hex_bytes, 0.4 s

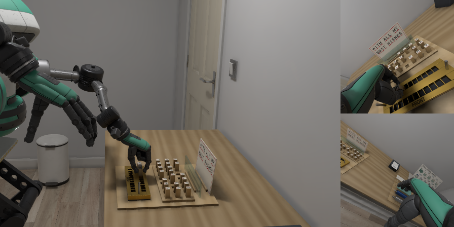R -206 240 682, 0 100 0, 99 0 11, 96, tips 15 -12 123, 21 106 124, 4 106 125, -13 107 122, -28 104 102. L -83 529 1201, 4 100 2, -98 5 -20, 5, tips 15 -33 124, 16 -61 126, 6 -45 63, -11 -43 56, -22 -42 50. Base. Camera 579, 1 26 97, 100 -4 0

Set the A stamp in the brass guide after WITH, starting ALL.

8008008008008008000008008008008008008008008008008008008008008008008127EB718800800800E957FE80E8007F47F980080180783280381D85380681383C800800800
